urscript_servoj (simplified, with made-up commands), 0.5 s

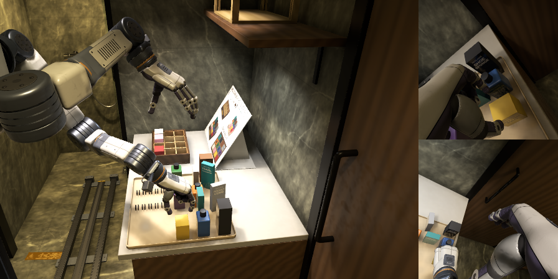R joints 92 4 -79 84 -126 93 -104, 588 90 447, 0 0 -100, 100 0 0, 96, tips 15 -12 123, 21 106 124, 4 106 125, -13 107 122, -28 104 102. L joints 27 8 -41 82 -8 -76 55, 601 78 109, 3 1 -100, -97 -25 -3, 33, tips 15 -13 124, 15 -80 126, 7 -44 74, -10 -40 66, -21 -39 60. Torso joints 906. Base. Camera 743 -685 772, -6 88 -47, 100 8 1
right: servoj([1.5982, 0.0739, -1.3809, 1.4725, -2.1987, 1.6259, -1.8212])
right: rq_move(0)
right: set_thumb([0.015, -0.012, 0.123])
right: set_index([0.021, 0.106, 0.124])
right: set_middle([0.004, 0.106, 0.125])
right: set_ring([-0.013, 0.107, 0.122])
right: set_little([-0.028, 0.104, 0.102])
left: servoj([0.4709, 0.1351, -0.7070, 1.4391, -0.1481, -1.3185, 0.9598])
left: rq_move(167)
left: set_thumb([0.015, -0.013, 0.124])
left: set_index([0.015, -0.080, 0.126])
left: set_middle([0.007, -0.044, 0.074])
left: set_ring([-0.010, -0.040, 0.066])
left: set_little([-0.021, -0.039, 0.060])
set_torso([0.906])
set_base([0.000, 0.000, 0.0000])

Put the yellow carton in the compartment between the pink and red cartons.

left: servoj([0.4614, 0.1336, -0.7088, 1.4139, -0.1578, -1.2841, 0.9711])
left: set_ring([-0.010, -0.040, 0.065])
left: set_little([-0.021, -0.039, 0.059])
